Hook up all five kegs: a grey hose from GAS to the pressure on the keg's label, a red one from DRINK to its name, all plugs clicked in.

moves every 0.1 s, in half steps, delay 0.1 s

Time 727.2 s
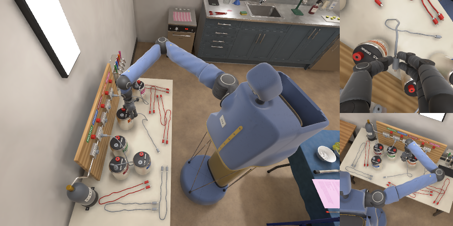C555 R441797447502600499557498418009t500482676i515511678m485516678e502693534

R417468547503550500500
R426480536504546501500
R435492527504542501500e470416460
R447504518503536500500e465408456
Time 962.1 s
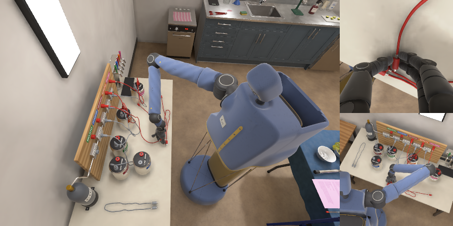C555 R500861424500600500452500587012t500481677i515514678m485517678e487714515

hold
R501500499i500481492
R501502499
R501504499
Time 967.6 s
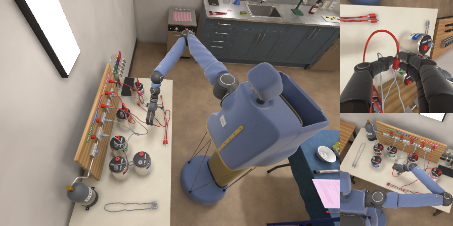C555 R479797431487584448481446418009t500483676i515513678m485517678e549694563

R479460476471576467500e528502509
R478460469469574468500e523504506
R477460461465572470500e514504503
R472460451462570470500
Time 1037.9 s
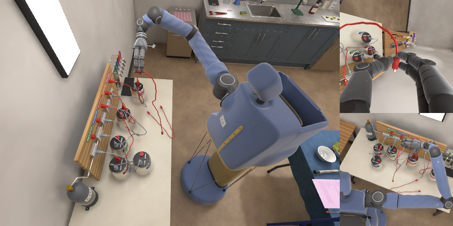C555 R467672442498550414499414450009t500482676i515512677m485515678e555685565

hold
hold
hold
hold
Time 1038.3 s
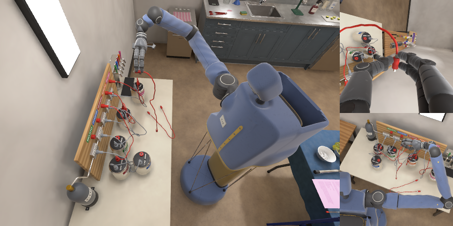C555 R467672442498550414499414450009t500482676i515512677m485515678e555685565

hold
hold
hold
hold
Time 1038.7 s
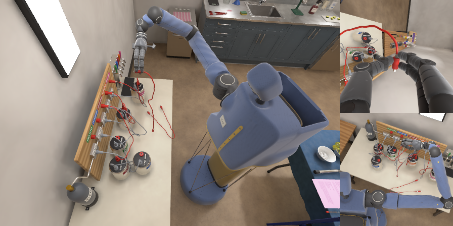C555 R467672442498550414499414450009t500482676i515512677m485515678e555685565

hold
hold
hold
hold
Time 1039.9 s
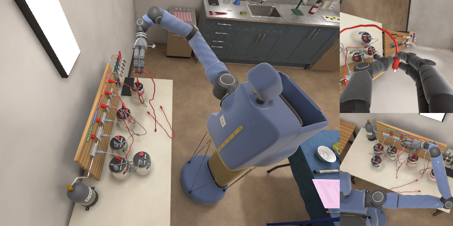C555 R467672442498550414499414450009t500482676i515512677m485515678e555685565

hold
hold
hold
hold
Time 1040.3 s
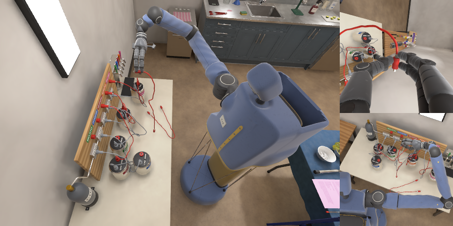C555 R467672442498550414499414450009t500482676i515512677m485515678e555685565

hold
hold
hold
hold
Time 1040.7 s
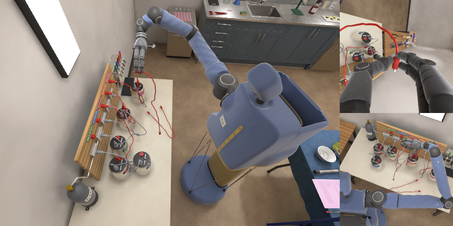C555 R467672442498550414499414450009t500482676i515512677m485515678e555685565

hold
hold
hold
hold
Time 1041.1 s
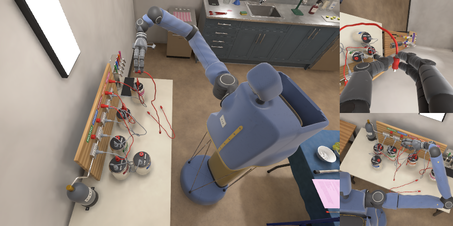C555 R467672442498550414499414450009t500482676i515512677m485515678e555685565

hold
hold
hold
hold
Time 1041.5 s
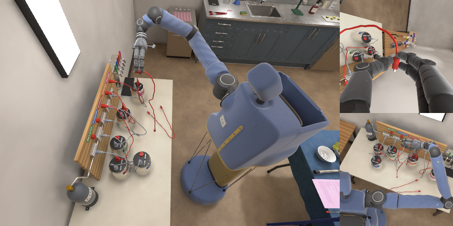C555 R467672442498550414499414450009t500482676i515512677m485515678e555685565

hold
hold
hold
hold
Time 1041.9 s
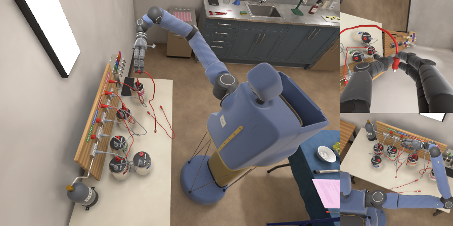C555 R467672442498550414499414450009t500482676i515512677m485515678e555685565

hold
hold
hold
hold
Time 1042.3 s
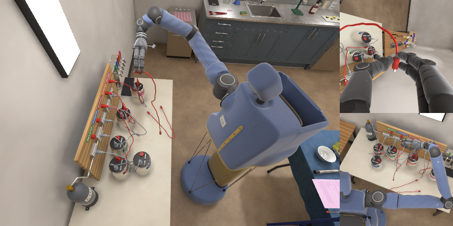C555 R467672442498550414499414450009t500482676i515512677m485515678e555685565

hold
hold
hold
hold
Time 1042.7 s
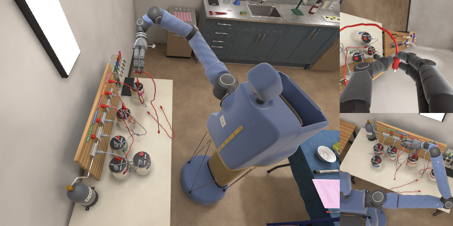C555 R467672442498550414499414450009t500482676i515512677m485515678e555685565

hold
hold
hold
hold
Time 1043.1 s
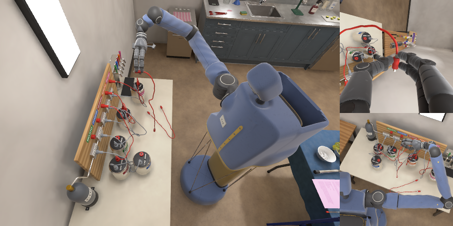C555 R467672442498550414499414450009t500482676i515512677m485515678e555685565

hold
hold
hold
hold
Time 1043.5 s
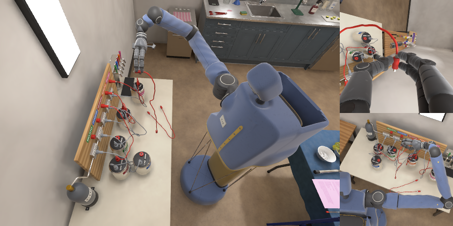C555 R467672442498550414499414450009t500482676i515512677m485515678e555685565

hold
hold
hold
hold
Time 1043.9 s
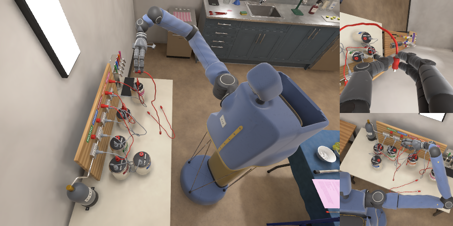C555 R467672442498550414499414450009t500482676i515512677m485515678e555685565

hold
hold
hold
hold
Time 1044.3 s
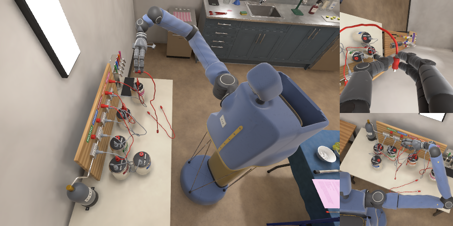C555 R467672442498550414499414450009t500482676i515512677m485515678e555685565

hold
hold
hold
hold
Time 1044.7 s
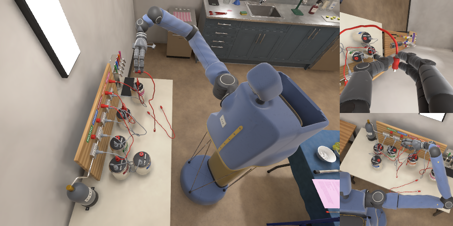C555 R467672442498550414499414450009t500482676i515512677m485515678e555685565

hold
R500504477492500497500
R495512455483500494500
R491522436478500491500
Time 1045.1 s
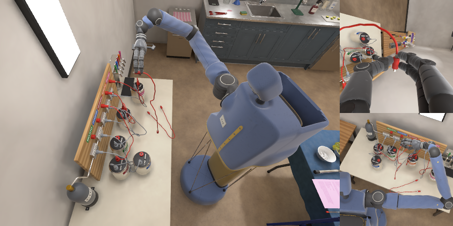C555 R467673439499547412498412453009t500482676i515512677m485515678e556685566

R487530423472502491500
R482540409468502490500
R476550403466502488500
R470562403471500487500
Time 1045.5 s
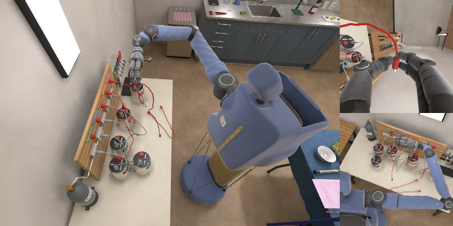C555 R464679425501532405492406468009t500482676i515512677m485515678e557686566

R467572412479500487500
R463582422489498489500
R459586431499496490500
R454590438510494493500e414528460
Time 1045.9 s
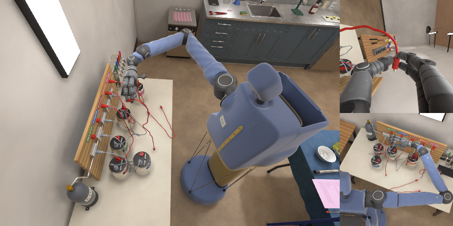C555 R455696405506518402483403482009t500482676i515512677m485515678e544692562

R451590444523492495500e406520449
R448588450533490496500e398512438
R444590454541490499500
R440588458548490504500
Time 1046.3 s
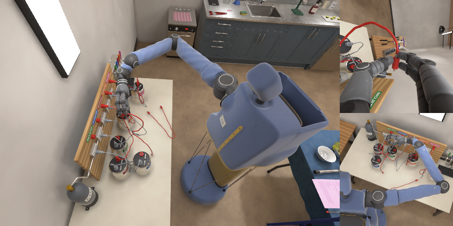C555 R444717394514533407481408464009t500482676i515512677m485515678e523697551

R438586462552490505500
R440580467555490508500e383458393
R441578471556490509500
R442574475559490512500
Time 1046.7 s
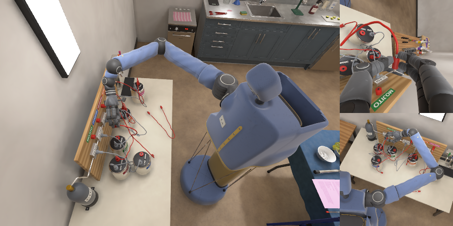C555 R432734387518560423487423437009t500482676i515512677m485515678e498693530

R442572475562492512500
R442566478562494515500
R445564481561494517500e424432362
R452556485556494518500e441410365
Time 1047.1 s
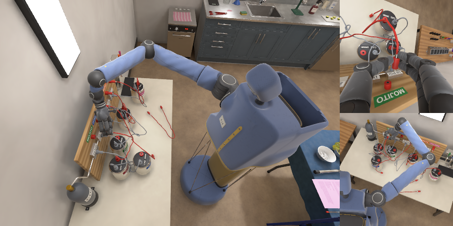C555 R417753383516590459498459409009t500482676i515512677m485515678e478682503

R456546489553496518500e454404366
R463536494546496516500e467420376
R470526495537498515500e476436392
R482514498524498510500e487464432
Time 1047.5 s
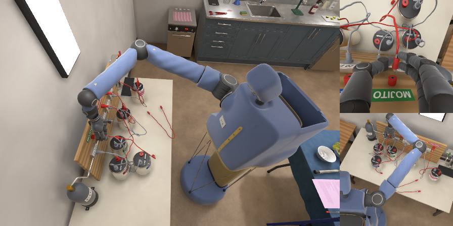C555 R408764382507600493505493400009t500482676i515512677m485515678e468664477

Re493488467
hold
hold
hold
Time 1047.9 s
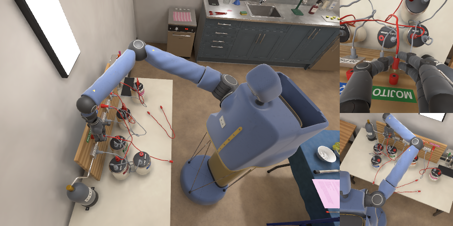C555 R406765382504600500505500400009t500482676i515512677m485515678e467659468

hold
hold
R501496496
R503496497
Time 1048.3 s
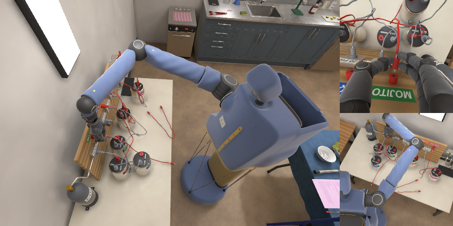C555 R406765382503600500505500400009t500482676i515512677m485515678e466659468

hold
hold
hold
hold
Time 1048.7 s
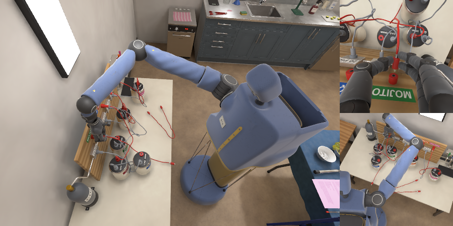C555 R406765382503600500505500400009t500482676i515512677m485515678e466659468

hold
hold
hold
R493498498500502500500e497498489
R483500500e497492483
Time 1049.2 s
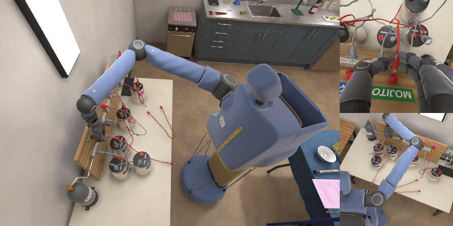C555 R405765382503600500505500400009t500482676i515512677m485515678e466659468

R482500498e497490480
R486502497e497490480
R490502498e499490484
R494502500500500503500e499492487
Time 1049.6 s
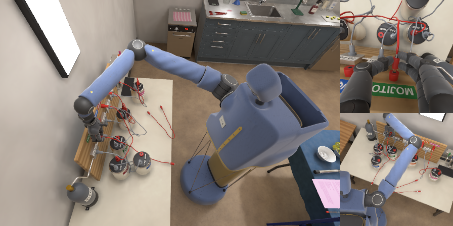C555 R401766382504600500504500400009t500482676i515512677m485515678e466656465

R497502500e499492487
R497502500e497496486
R496500499e497500489
R496498499e496504487
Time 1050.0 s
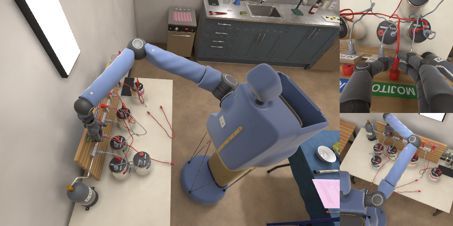C555 R400767382503600500504500400009t500482676i515512677m485515678e467653463

R493496498
R493496498
R493498498
hold
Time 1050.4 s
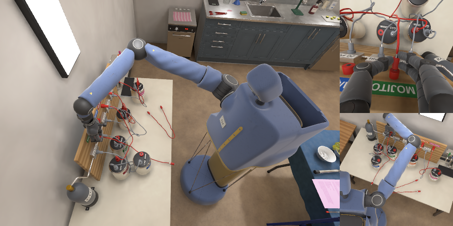C555 R399767382503600500505500400009t500482676i515512677m485515678e467653462

hold
hold
hold
R492496500
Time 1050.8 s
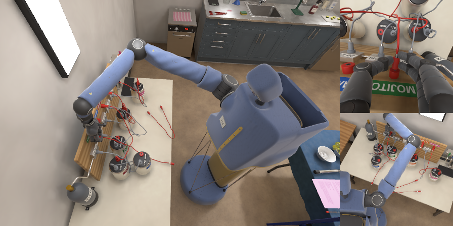C555 R398767382502600500504500400009t500482676i515512677m485515678e467653462

R483496500
R477498500
R472498500
hold
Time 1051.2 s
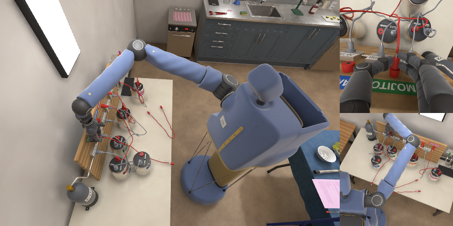C555 R397767382503600500505500400009t500482676i515512677m485515678e466653460

R483498500
hold
hold
R497498500
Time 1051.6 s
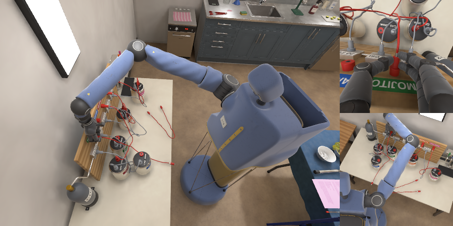C555 R396767382504600500505500400009t500483676i515512677m485515678e466654459

R509498497
R510498499
hold
hold
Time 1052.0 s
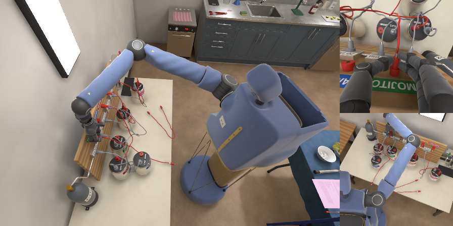C555 R396767382503600500504500400009t500483676i515512677m485515678e466653461

Ri500483492m500480491
Rt500517492i500490495m500487494
R504498499t500503498i500502499m500499498
Rt500493500i500511500m500508500
R506498497t500492501i500512501m500508501
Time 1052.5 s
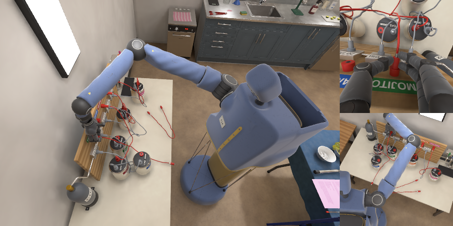C555 R396767382502600500504500400010t500482676i515513677m485516678e466653461

Rt500492501m500508501
Rt500496501i500504501m500504501
Rt500499500m500501500
hold
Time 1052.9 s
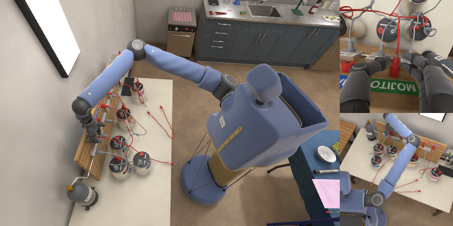C555 R397767382502600500504500400028t500474677i515524678m485525678e466653461

hold
R501496499
R504490499
R510480499
R513468499e503482494
R514462497e507470493
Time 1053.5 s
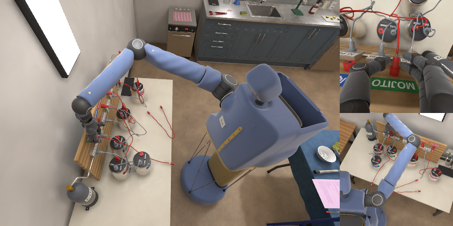C555 R397766382502600500504500400028t500474676i515525678m485525678e467653462

R511470497e504478490
hold
hold
hold
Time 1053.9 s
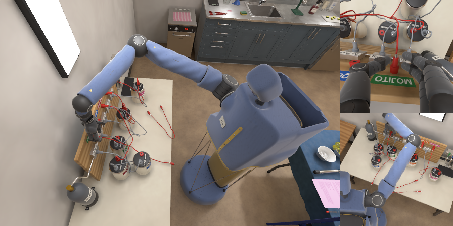C555 R399760382502600500504500400028t500474676i515525678m485525678e468647462

R501498499
hold
R503496500
hold
hold
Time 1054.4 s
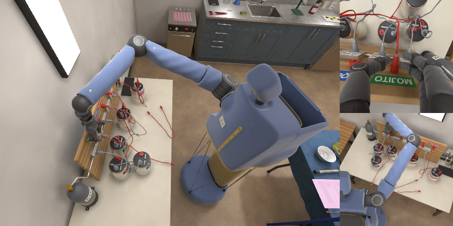C555 R399761382502600500504500400028t500474676i515525678m485525678e468647462

hold
R523490500501486499500
R547482499501472499500
R571482501503458500500
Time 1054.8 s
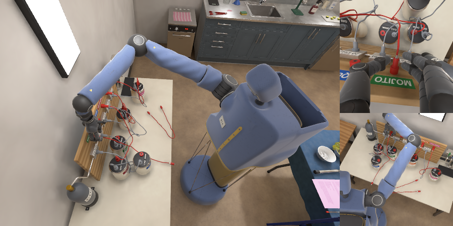C555 R401760382503600501511500401028t500474676i515525678m485525678e469647462

R585488504504450499500e514476520
R602502507506444497500e515476521
R610514507506440497500e512484521
R616524508504440496500e511492523
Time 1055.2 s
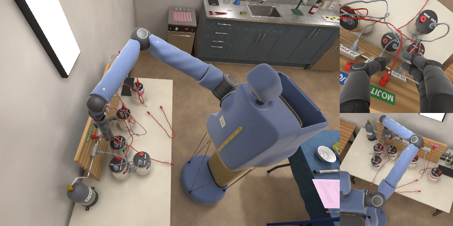C555 R420759384502600505547503412028t500474676i515525678m485525678e472641468

R617530509506442494500e507496518
R617536509506444494500e504500513
R616538505504444496500e501502507
R616540502504444496500e499504499
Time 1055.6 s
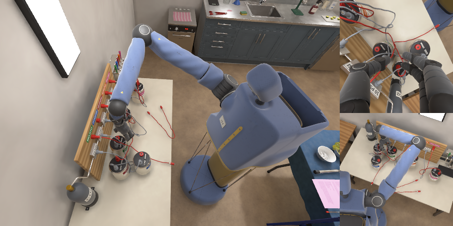C555 R444767386501600510580505440028t500474676i515525678m485525678e475638472

R615538500504446496500
R615538495506446494500
R615540492506446494500
R611544488504448496500e482512459
